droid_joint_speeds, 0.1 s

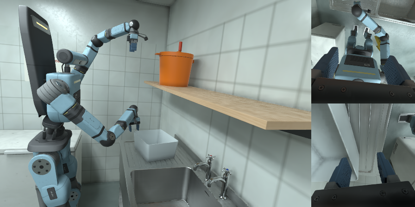R joints 44 -6 -53 81 29 -107 136, 565 97 1134, 9 2 -100, -97 -21 -9, 55. L joints 155 6 -124 66 -25 103 -133, 510 39 1778, 0 0 -100, 0 -100 0, 94. Torso joints 555. Camera 337 -1366 1620, 26 95 -17, 97 -25 8

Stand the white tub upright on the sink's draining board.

done
